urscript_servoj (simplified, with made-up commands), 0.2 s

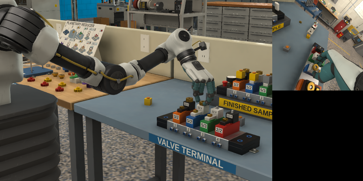R joints 55 -1 53 -39 -106 85, 599 -326 115, 0 0 -100, -9 -100 0, 26, tips 15 27 124, 24 68 125, 5 68 125, -10 42 56, -22 41 51. Torso joints 354. Base. Camera -461 -1141 513, 65 71 -26, 73 -68 -1
servoj([0.9593, -0.0195, 0.9233, -0.6827, -1.8519, 1.4829])
rq_move(187)
set_thumb([0.015, 0.027, 0.124])
set_index([0.024, 0.068, 0.125])
set_middle([0.005, 0.068, 0.125])
set_ring([-0.010, 0.042, 0.056])
set_little([-0.022, 0.041, 0.051])
set_torso([0.354])
set_base([0.000, 0.000, 0.0000])

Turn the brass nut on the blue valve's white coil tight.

servoj([0.8150, -0.0005, 1.2118, -0.6099, -1.7138, 1.0503])
rq_move(186)
set_thumb([0.015, 0.026, 0.124])
set_middle([0.005, 0.067, 0.125])
set_ring([-0.011, 0.042, 0.056])
set_little([-0.021, 0.040, 0.052])
set_base([0.000, 0.000, -0.0002])
